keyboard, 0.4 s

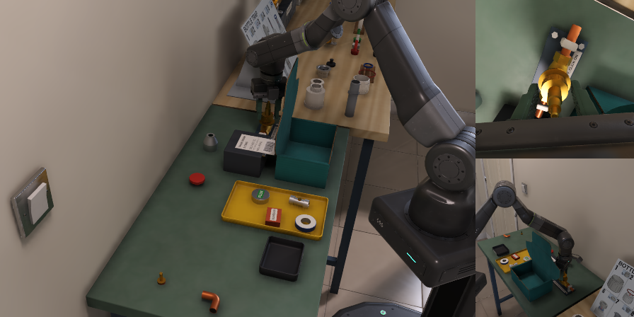R 131 809 1387, 0 100 0, 98 0 20, 46. Base. Camera 887, 3 58 82, 100 -4 0

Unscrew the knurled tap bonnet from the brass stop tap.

> f1 e20
